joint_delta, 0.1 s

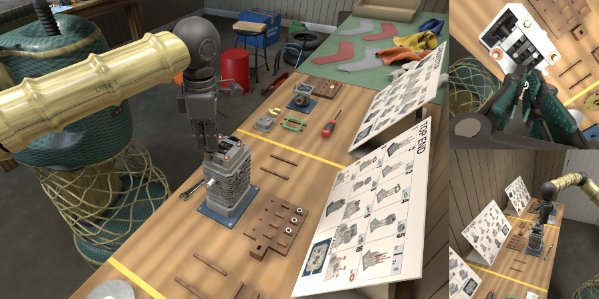R joints 126 51 74 109 -65 -95 -141, 657 -229 238, 0 0 -100, 29 -96 0, 8. Torso joints 464. Base. Camera 877 -678 655, -27 70 -66, 94 33 -4

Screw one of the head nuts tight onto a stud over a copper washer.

R511498485500505508587493 B500500500
